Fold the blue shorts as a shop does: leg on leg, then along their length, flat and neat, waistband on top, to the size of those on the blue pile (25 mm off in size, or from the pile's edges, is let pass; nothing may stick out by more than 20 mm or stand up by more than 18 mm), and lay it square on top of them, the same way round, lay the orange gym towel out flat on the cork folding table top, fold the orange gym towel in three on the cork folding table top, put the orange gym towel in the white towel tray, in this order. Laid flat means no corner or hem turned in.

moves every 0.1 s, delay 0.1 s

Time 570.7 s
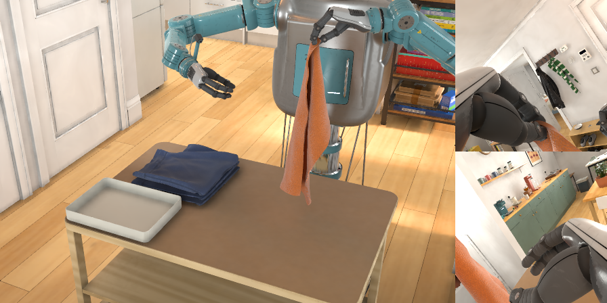C528 R502656650592534484483500402030t515524625i521569625m504569625e462643754 L559610622431572511573567516000t514461626i521448626m503450626e666632639

hold
hold
hold
hold
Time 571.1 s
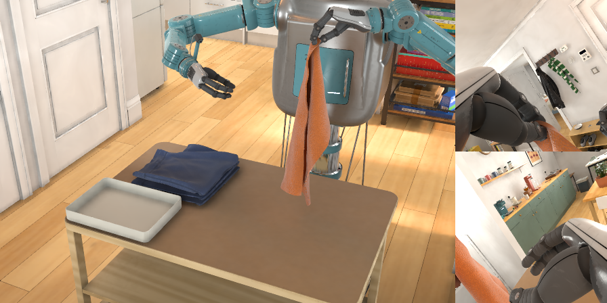C528 R502656650592534484483500402030t515524625i521569625m504569625e462643754 L559610622431572511573567516000t514461626i521448626m503450626e666632639

hold
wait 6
R503500502500502499500t500502499i500501500
R506500504499504498500t500506499i500498500m500499500
R509501506498506496500t500502500i500499500m500498500
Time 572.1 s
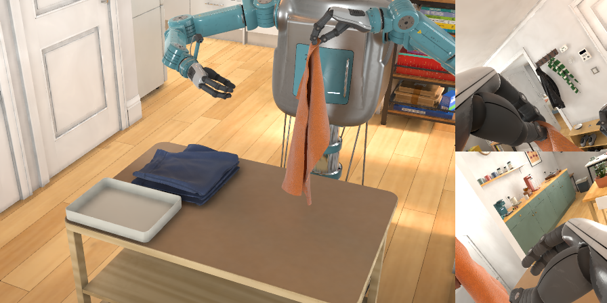C528 R503656650592534483482500402029t515525624i521569625m504569625e462643754 L559610622431572511573567516000t514461626i521448626m503450626e666632639

R512501507497508495500t500502500m500499500
R516502507497511494500t501506498i500496499m500498499
R519502508496513494500t500499500i500499500m500499500
R522502508496513493500
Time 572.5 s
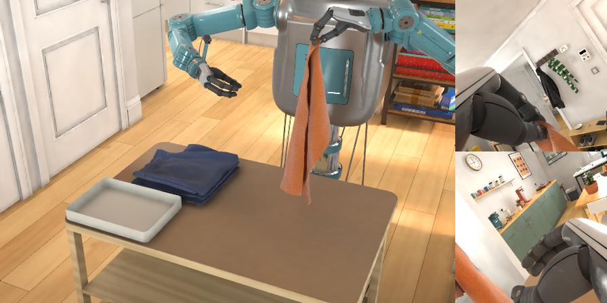C528 R508656652592527470470498405023t515529624i521567625m504568625e462643761 L559610622431572511573567516000t514461626i521448626m503450626e666632639

R524501506496513493500
R525500504495513493500
R525500503495513493500
R526502501496513492500
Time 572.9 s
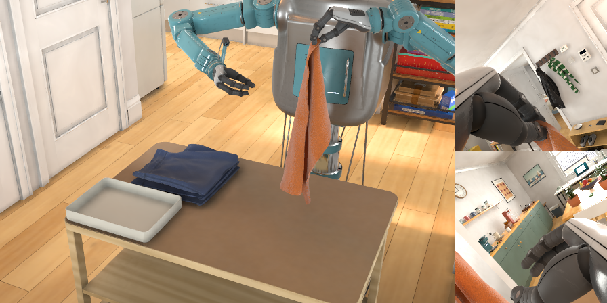C528 R519656654585514449450496414025t515527624i521567625m504567625e461641763 L559610622431572511573567516000t514461626i521448626m503450626e666632639

R526502499496513493500
R527503496496513494500e505513471
R528503495496512494500
R530503494497511494500
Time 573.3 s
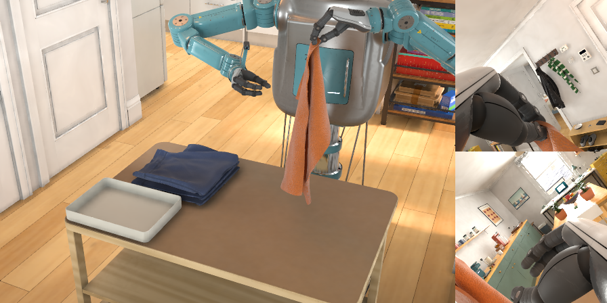C528 R528657653576504435436497424025t515527624i521567625m504567625e462645756 L559610622431572511573567516000t514461626i521448626m503450626e666632639

R530503493497510494500
R527503493497509496500e520529468
R522502494498507497500
R517501496499505497500
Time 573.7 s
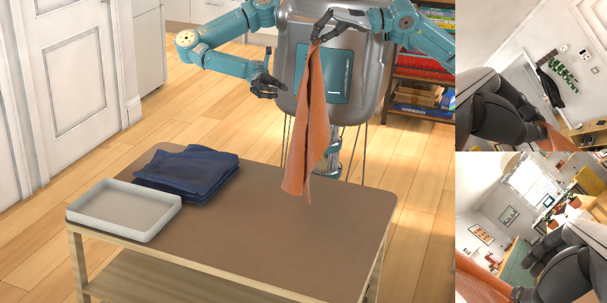C528 R540658650566495425425499434025t515527624i521567625m504567625e469656741 L559610622431572511573567516000t514461626i521448626m503450626e666632640

R512501497499503498500
R506501498499502499500
hold
hold
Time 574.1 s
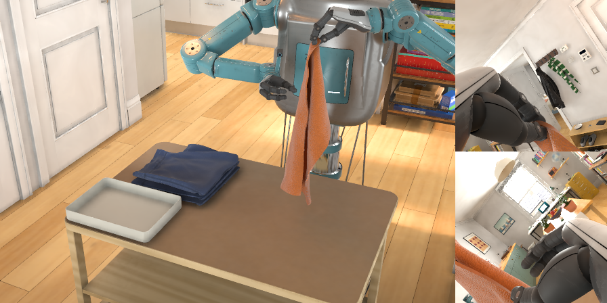C528 R545658648561492422421500438025t515527624i521567625m504567625e474661735 L559610622431572511573567516000t514461626i521448626m503450626e666632640

hold
hold
hold
hold
hold
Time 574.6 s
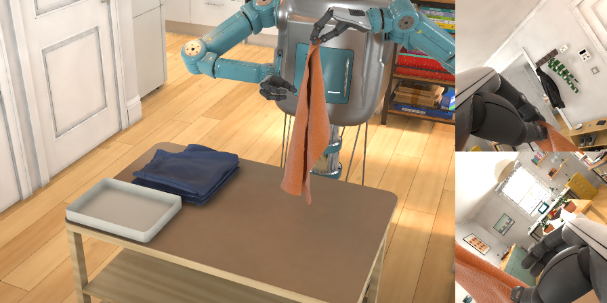C528 R545658648561492422421500438025t515527624i521567625m504567625e474661735 L559610622431572511573567516000t514461626i521448626m503450626e666632640

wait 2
R501500499
R503500497
R504499496
R505499495
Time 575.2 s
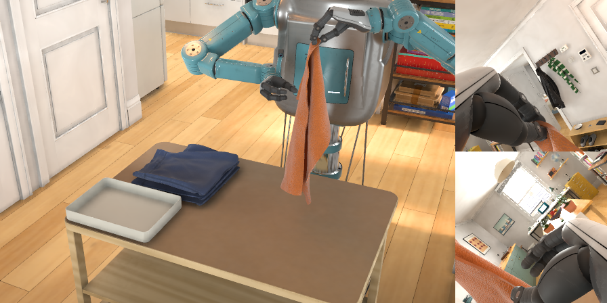C528 R546658648561492421421500438025t515527624i521567625m504567625e475661734 L559610622431572511573567516000t514461626i521448626m503450626e666632640

R507499493
R508499492
R508499491
R507499491
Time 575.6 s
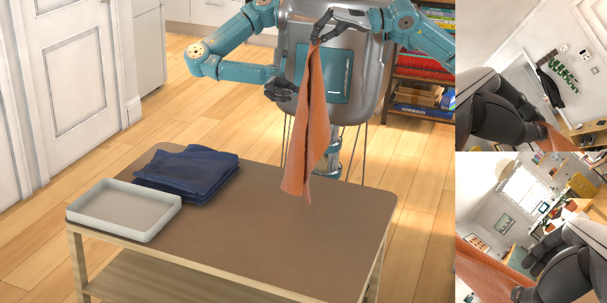C528 R549658645561492422421500438025t515527624i521567625m504567625e477662731 L559610622431572511573567516000t514461626i521448626m503450626e666632640

R507499491
R507499491
R507499492
R505499493
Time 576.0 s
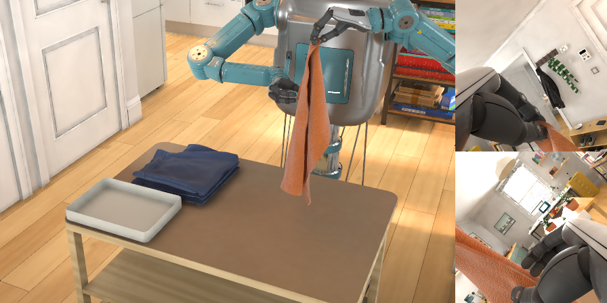C528 R552657640561492421421500438025t515527624i521567625m504567625e480663726 L559610622431572511573567516000t514461626i521448626m503450626e666632640

R504499495
R502500497
hold
R501500500
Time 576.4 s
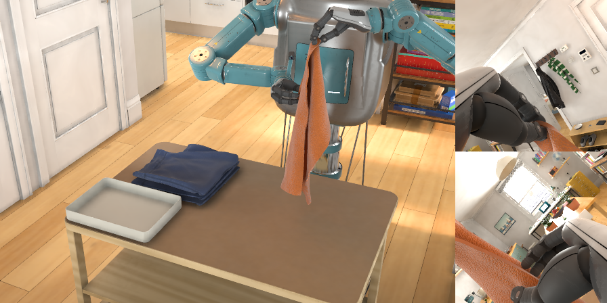C528 R553657639561492421421500438025t515527624i521567625m504567625e481663724 L559610622431572511573567516000t514461626i521448626m503450626e666632640

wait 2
Rt500502500i500499500m500498500
Rt500504500i500497500m500496500
Rm500495500
Rt500504500i500497500m500495500
Rt500503500i500497500m500495500
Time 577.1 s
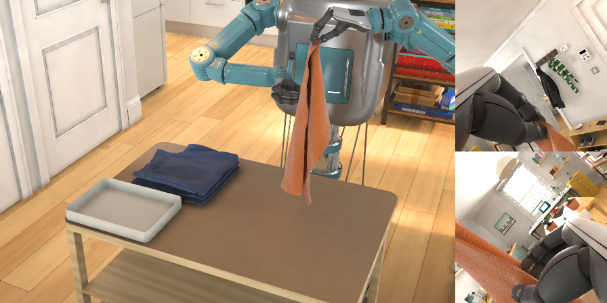C528 R553657639561492422421500438018t515530624i521564625m504563625e482663724 L559610622431572511573567516000t514461626i521448626m503450626e666632640

Rt500503500i500497500m500495500
Rt500503500i500496500m500495500
Rt500503500i500496500m500495500
Rt500503500i500496500m500495500
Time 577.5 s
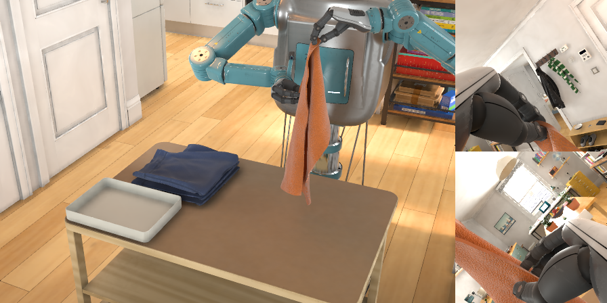C528 R553657639561492422421500438010t515534624i521561625m504557625e482663724 L559610622431572511573567516000t514461626i521448626m503450626e666632640

Rt500504500i500496500m500495500
Ri500496500m500495500
Rt500504500i500496500m500495500
Rt500505500i500495500m500495499
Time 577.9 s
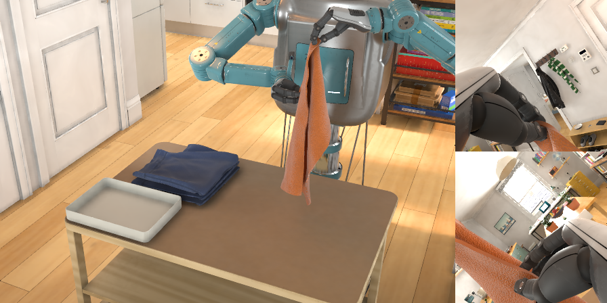C528 R553657639561492422421500438003t515536624i521556625m504552626e482663724 L559610622431572511573567516000t514461626i521448626m503450626e666632640

Rt500506500i500495500m500495499
Rt500502499i500494499
Ri500493498
Rt501510497i499496498
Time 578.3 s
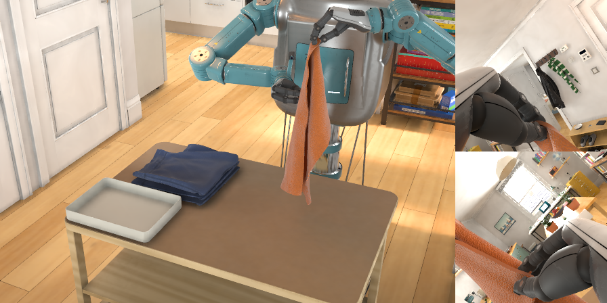C528 R553657639561492422421500438001t515536626i522553626m503551627e482663724 L559610622431572511573567516000t514461626i521448626m503450626e666632640

Rt501516496i499494498m501495497
Rt502521494i498491496m501493496
hold
hold
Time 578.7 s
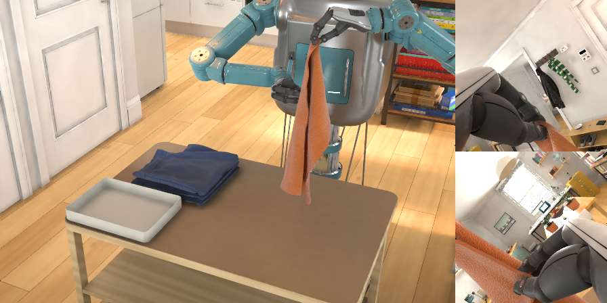C528 R553657639561492422421500438000t515536625i521552626m504551627e482663724 L559610622431572511573567516000t514461626i521448626m503450626e666632640

hold
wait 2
R498500500500498500500 L500500500500499500500
R497499500500497501500 L501501499501498499500
R495499499501496501500 L502501498501498499500
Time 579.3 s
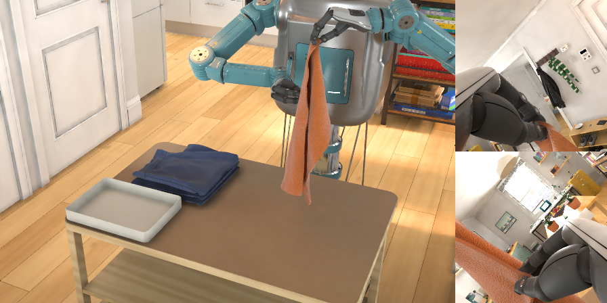C528 R553657639563492423422500437000t515537625i520552626m504551627e481663725 L560610622431572511573567517000t514461626i521448626m503450626e666632640

R493499499501494501500 L502502498502498499500
R491497499501492502500 L503502498502497498500
R490496499502490503500 L503502498502496498500
R490496499502490502500 L503502498503496498500
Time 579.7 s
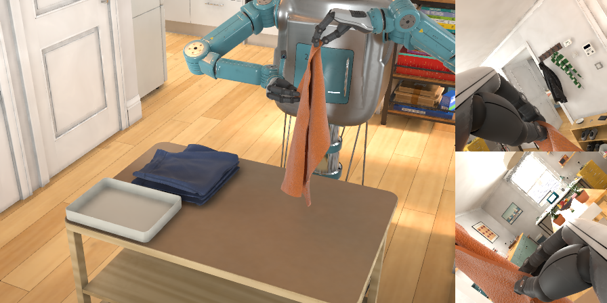C528 R550656639570495429429499430000t515537625i520552625m504551627e477659728 L561611621433573510573564522000t514461626i521448626m503450626e667631640

R489496499501490502500 L503503497503496498500
R490496498501490502500 L503503497503496498500
R490495498502490502500 L503503497502496498500
R490495498502490502500 L503503497502496498500
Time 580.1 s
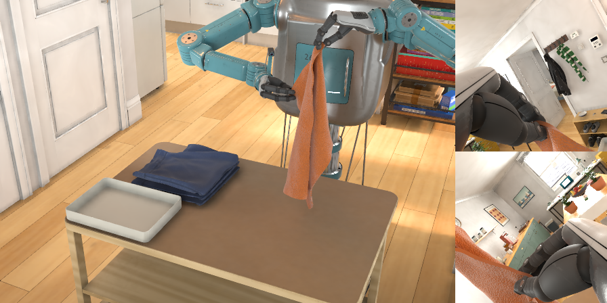C528 R547655638580499440440499420000t515537625i520552625m504551627e471653733 L562613620434575509574561529000t514461626i521448626m503450626e669630641

R491495498501490503500 L503503497503496497500
R491494498501490503500 L503503498503496497500
R491494498501490502500e494486505 L504502498503496498500
R491494498502490502500e495485503 L504502498503496498500
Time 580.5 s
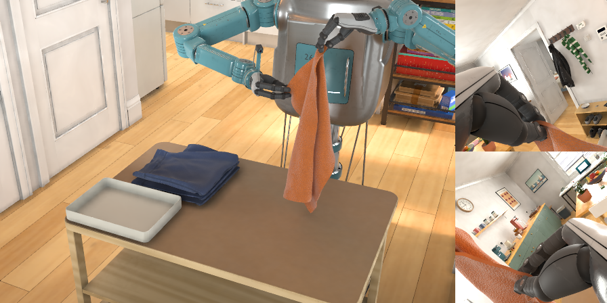C528 R543652638588503453453499412000t515537625i520552625m504551627e468647737 L563614619437577508574557535000t514461626i521448626m503450626e670629641

R492494497502490502500e496490503 L503503497502496498500
R492494497501490502500e498496502 L502503497502496498500
R492494497501490503500 L502503498503496498500
R492494498502492504500 L503502498503496498500
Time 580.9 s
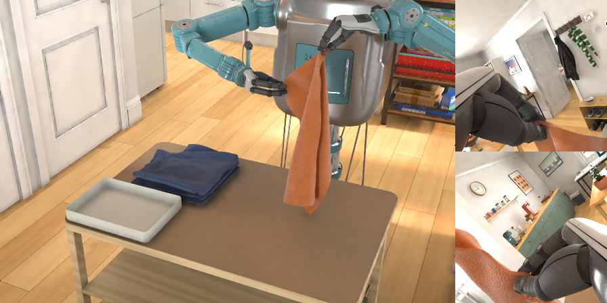C528 R540650638594506466466499406000t515537625i520552625m504550627e466643738 L565615618438578507573554542000t514461626i521448626m503450626e672628641

R493493498501493505500 L503502498503496498500
R493492498500496507500 L503502498502496497500
R493492499499498509500 L503503498502496497500
R493490499499499510500 L503502498502496498500
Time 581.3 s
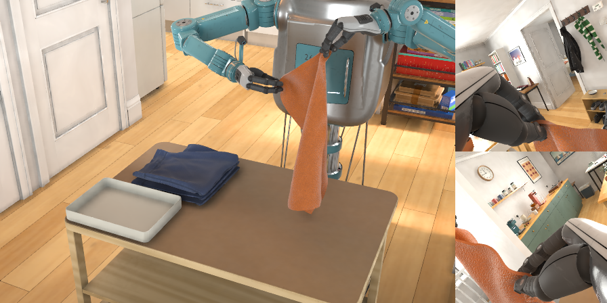C528 R536647637595517475475497403000t515537625i520552625m504550627e466640738 L566617617441581507572549549000t514461626i521448626m503450626e673626642

R493490499499499510500e497470499 L503502498503496498500
R493490499499499510500e498471500 L503502498503496498500
R493489498499500511500e499474501 L503502497503496498500
R494489498499500511500e501475498 L502502498502497498500
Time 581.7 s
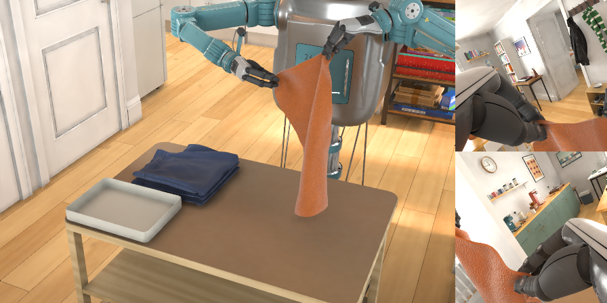C528 R533643637592530475477492403000t515537625i520552626m504550627e465628738 L567617616443582507571544555000t514461626i521448626m503450626e673625642

R494489498499499511500e501477499 L502503498502497498500
R494489498499499510500e502476499 L502502498503496498500
R495488498499499510500e502478500 L503501498503496498500
R496488499499499511500e503479500 L503502499502496498500
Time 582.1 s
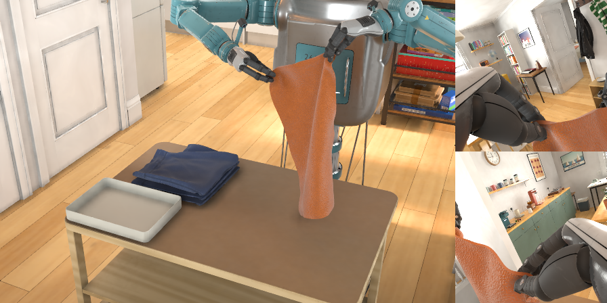C528 R531639636587544476479487403000t515538625i520552626m504550627e465619737 L568619615445583507569540560000t514461626i521448626m503450626e673624642

R497489499499499511500e504479499 L502502498502496498500
R498489498499500510500e505476500 L502502498503496498500
R499490498500500510500 L502502499503496498500
R499490498501501510500 L502502499502497498500
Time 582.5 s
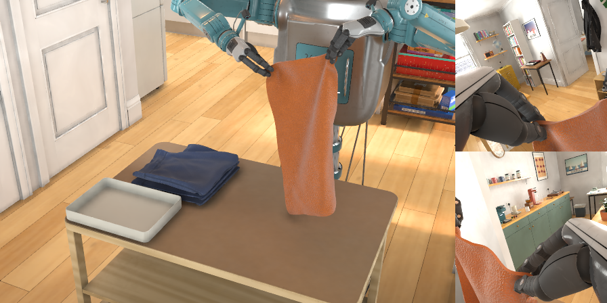C528 R529635635580555476482483403000t515538625i520552626m504550627e467612737 L569619614447584507567536565000t514461626i521448626m503449626e673623642

R500490498501503510500 L502501499502497498500
R500490498501504510500 L502502498502497498500
R500490499501503510500 L502502498502496498500
R500490499502503510500 L502502498503496498500
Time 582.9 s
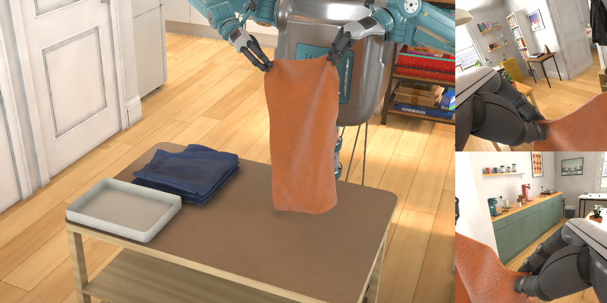C528 R529631634571566474481482404000t515538625i520552626m504550627e471599737 L570620613449586507564532569000t514461626i521448626m503449626e673623642

R500491498502504510500 L502501499503497498500
R501491498501504510500 L502501499502497498500
R501490498501504510500 L502501498502497498500
R500490499502504510500 L502501498502497498500
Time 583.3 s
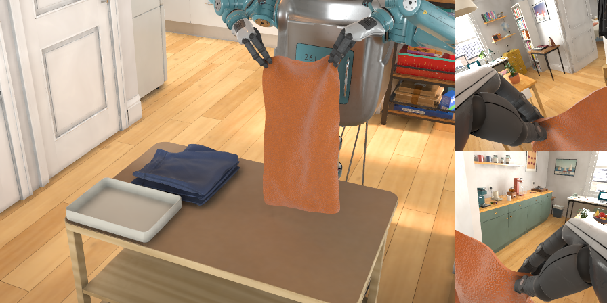C528 R529628634559576472478481404000t515538625i520552626m504550627e478587737 L571621613451587508562528573000t514461626i521448626m503449626e672622642

R500491499502503510500e514483500 L502502498502496498500
R501491498501503510500e511489499 L502502499502496498500
R501491498501503509500e510491499 L501501499502497498500e499494500
R501492499501503508500e509492499 L501500499502497498500
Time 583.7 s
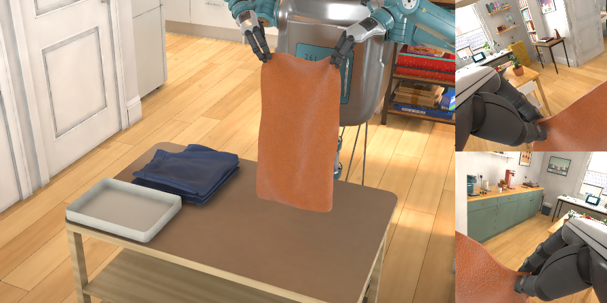C528 R528624633546584471476480405000t515538625i520552626m504550627e484579737 L572622612453588508559524577000t514461626i521448626m503449626e672621642

R500493499501503507500e507493499 L501500499502497499500
R500495499501502506500e505496498
R501497499501501504500e502499498 L501501499501499499500
hold
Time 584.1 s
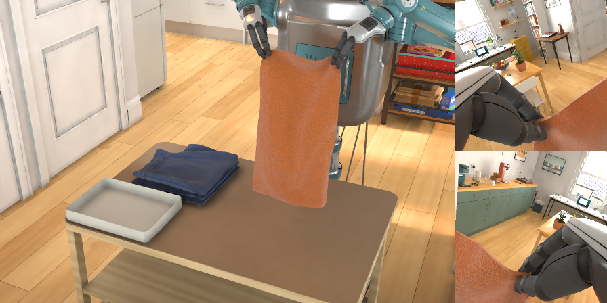C528 R528622633537588471475479405000t515538625i520552626m504550627e487577736 L572622612454588509556521580000t514461626i521448626m503449626e672619642

R500500500 L500500500
hold
hold
hold
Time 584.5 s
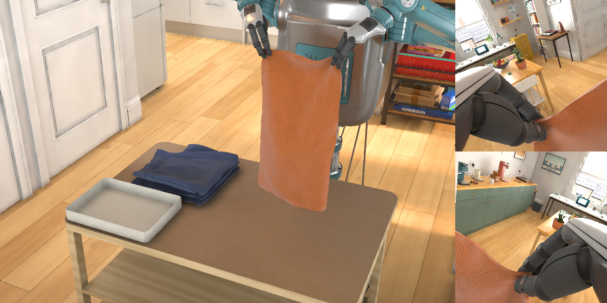C528 R528622632536589471475480405000t515538625i520552626m504550627e488577736 L573622612455589509556521580000t514461626i521448626m503449626e671619642

hold
hold
hold
hold
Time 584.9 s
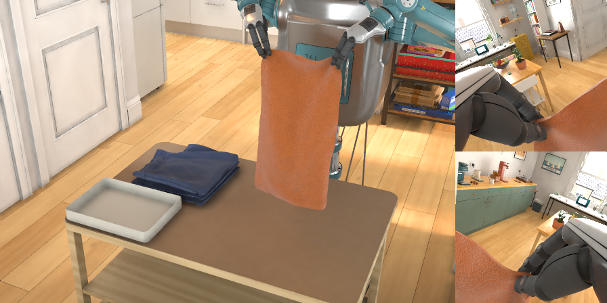C528 R528622632536589471475480405000t515538625i520552626m504550627e487577736 L572622612455589509556521580000t514461626i521448626m503449626e671619642

hold
hold
hold
hold
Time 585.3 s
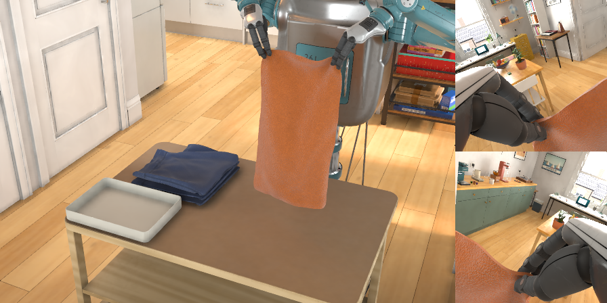C528 R528622632536589471475480405000t515538625i520552626m504550627e487577736 L572622612455589509556521580000t514461626i521448626m503449626e671619642

hold
hold
hold
hold
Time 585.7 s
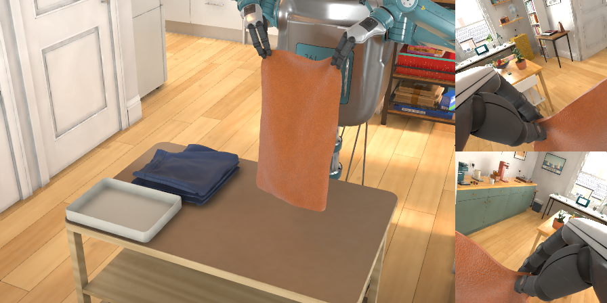C528 R528622632536589471475480405000t515538625i520552626m504550627e487577736 L572622612455589509556521580000t514461626i521448626m503449626e671619642

hold
hold
hold
hold
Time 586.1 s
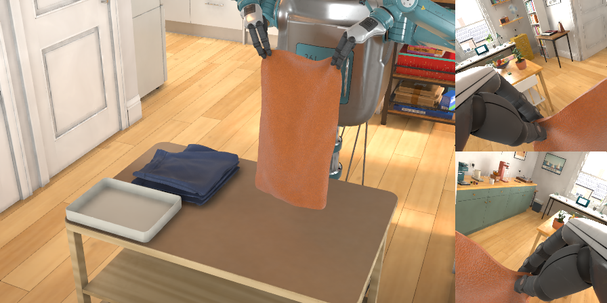C528 R528622632536589471475480405000t515538625i520552626m504550627e487577736 L572622612455589509556521580000t514461626i521448626m503449626e671619642

hold
hold
hold
hold
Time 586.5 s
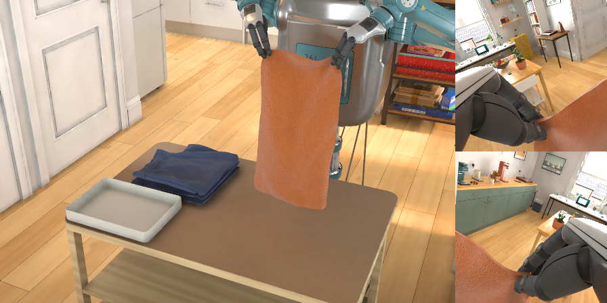C528 R528622632536589471475480405000t515538625i520552626m504550627e487577736 L572622612455589509556521580000t514461626i521448626m503449626e671619642

hold
hold
hold
hold
B495500500
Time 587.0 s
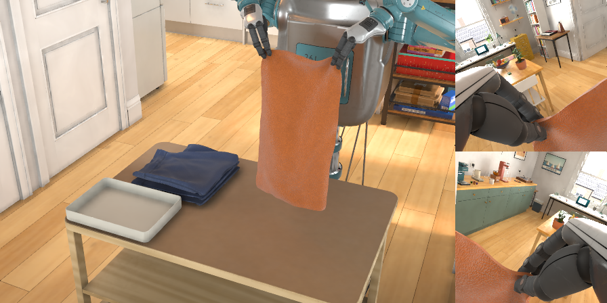C528 R528622632536589471475480405000t515538625i520552626m504550627e487577736 L572622612455589509556521580000t514461626i521448626m503449626e671619642

B486500500
B475500500
B464501500
B455501501
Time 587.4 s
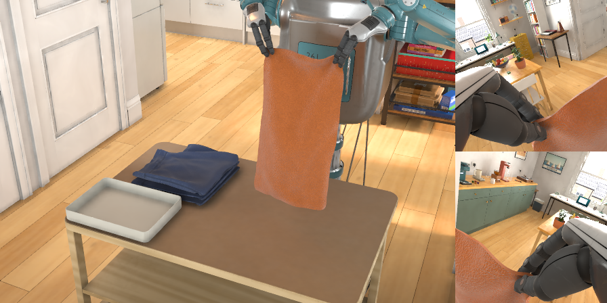C528 R531622639536589472475480405000t515538625i520552626m504550627e490577741 L576622618455589509556520580000t514461626i521448626m503449626e674619647

B448501501
B442501500
B438501500
B436501501
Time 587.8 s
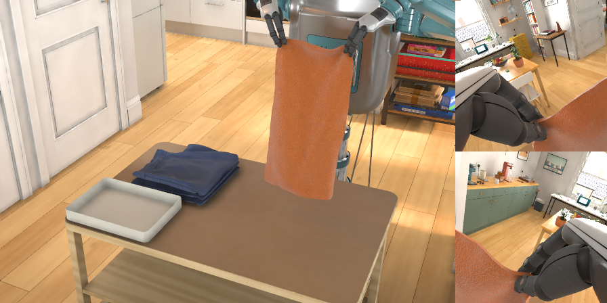C528 R544622664536589471475480405000t515538625i520552626m504550627e503577767 L588622643455589509556520580000t514461626i521448626m503449626e687619674

B435501501
B436501500
B439501500
B444501501
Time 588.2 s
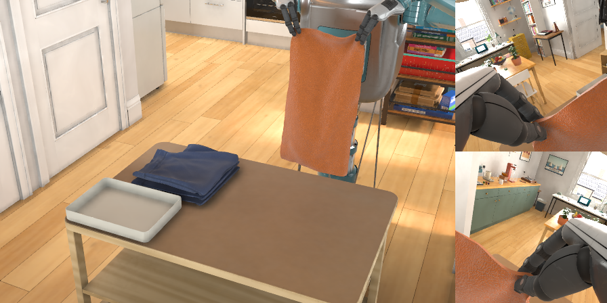C528 R555622687536589471475480405000t515538625i520552626m504550627e513577787 L600622666455589509556521580000t514461626i521448626m503449626e697619693

B450501501
B458500500
B467500500
B477500500
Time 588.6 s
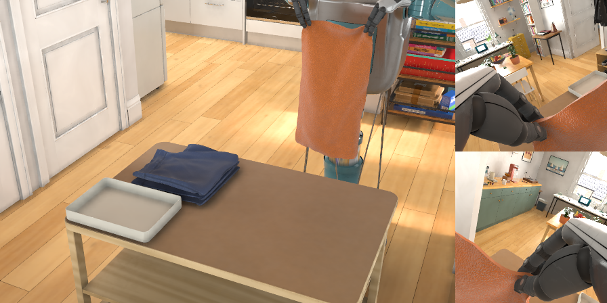C528 R565622707536589471475479405000t515538625i520552626m504550627e524577810 L610622687455589509556521580000t514461626i521448626m503449626e708619717

B487501500
hold
hold
hold
